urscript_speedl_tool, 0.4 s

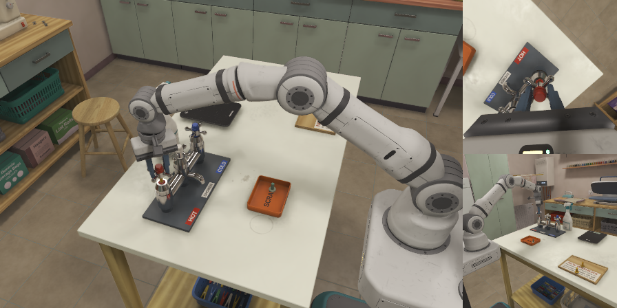R -213 724 754, -1 100 1, -91 0 -41, 31. Base. Camera 900, -1 66 75, 100 1 0

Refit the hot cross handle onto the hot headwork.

speedl(in_tool([-0.004, 0.000, 0.021, 0.00, 0.00, 0.00]), a=5)
rq_move(215)
set_base([0.000, 0.000, 0.000])
